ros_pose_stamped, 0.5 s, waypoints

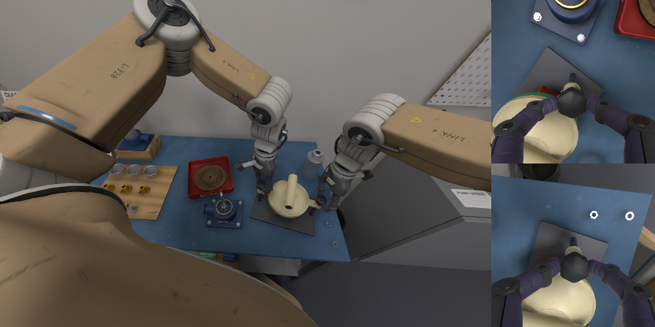R 430 -28 128, 0 -1 -100, -85 -53 1, 25, tips 0 -20 145, 0 22 146. L 379 163 127, -1 0 -100, 58 82 0, 25, tips 0 20 145, 0 -22 146. Base. Head 32 50. Camera 87 43 607, 54 34 -77, 53 -85 0
right_pose: {position: {x: 0.4302, y: -0.0276, z: 0.1276}, orientation: {x: 0.874, y: -0.487, z: 0.000, w: 0.003}}
right_gripper: {position: 0.0253}
right_thumb: {thumb_x: 0.0000, thumb_y: -0.0199, thumb_z: 0.1448}
right_index: {index_x: 0.0000, index_y: 0.0220, index_z: 0.1456}
left_pose: {position: {x: 0.3788, y: 0.1628, z: 0.1275}, orientation: {x: -0.303, y: -0.953, z: 0.002, w: 0.002}}
left_gripper: {position: 0.0252}
left_thumb: {thumb_x: 0.0000, thumb_y: 0.0200, thumb_z: 0.1447}
left_index: {index_x: 0.0000, index_y: -0.0218, index_z: 0.1455}
base: {forward: 0.0000, left: 0.0000, turn_left: 0.000}
head: {pan: 0.559, tilt: 0.870}

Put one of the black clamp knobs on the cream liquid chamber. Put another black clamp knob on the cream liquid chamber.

right_pose: {position: {x: 0.4302, y: -0.0291, z: 0.1272}, orientation: {x: 0.497, y: -0.867, z: -0.002, w: 0.001}}
right_gripper: {position: 0.0103}
right_thumb: {thumb_x: 0.0000, thumb_y: 0.0153, thumb_z: 0.1239}
right_index: {index_x: 0.0000, index_y: -0.0300, index_z: 0.1087}
left_pose: {position: {x: 0.3782, y: 0.1605, z: 0.1260}, orientation: {x: -0.763, y: -0.646, z: 0.000, w: 0.004}}
left_gripper: {position: 0.0106}
left_thumb: {thumb_x: 0.0000, thumb_y: -0.0170, thumb_z: 0.1227}
left_index: {index_x: 0.0000, index_y: 0.0302, index_z: 0.1076}
base: {forward: 0.0001, left: -0.0001, turn_left: 0.000}
